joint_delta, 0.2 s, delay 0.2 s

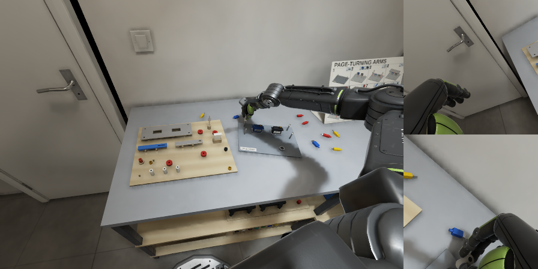R joints 97 67 -119 83 64 -35 46, 570 -467 78, 7 -3 -100, 98 -20 7, 5, tips 15 36 124, 25 56 126, 6 57 125, -10 42 59, -22 41 53. L joints -2 120 34 125 105 -70 50, 378 272 375, 0 0 -100, -100 0 0, 96, tips 15 12 123, 21 -106 124, 4 -106 125, -13 -107 122, -28 -104 102. Torso joints 405. Base. Head -23 46. Camera 96 -32 575, 64 -27 -72, -39 -92 0

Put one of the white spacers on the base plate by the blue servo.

R493498500497495506505495t500505499i499498500m500497499r501500500l500500500 B500500500
